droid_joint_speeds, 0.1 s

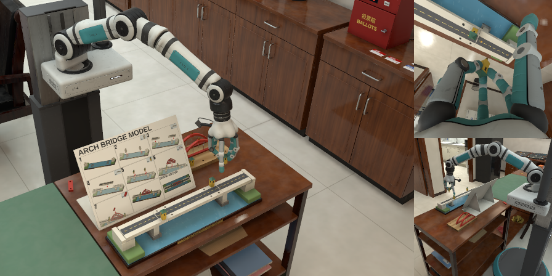R joints -20 56 59 -6 52 -39, 775 246 217, 23 0 -97, 46 88 11, 12, tips 0 -15 146, 95 -31 143, 8 11 147, -8 11 147, -90 -29 145. Torso joints 767. Base. Camera 1838 -692 1310, -64 51 -58, 59 80 5

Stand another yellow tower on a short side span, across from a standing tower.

[0.11, 0.18, 0.11, -0.26, -0.55, -1.11, 1.00, 0.000, 0.000, 0.000, 0.000, 0.000, 0.000, 0.000, 0.000, 0.000, 0.000, 0.000, 0.000, 0.000, 0.000, 0.000, 0.000, 0.000, 0.000, 0.00]
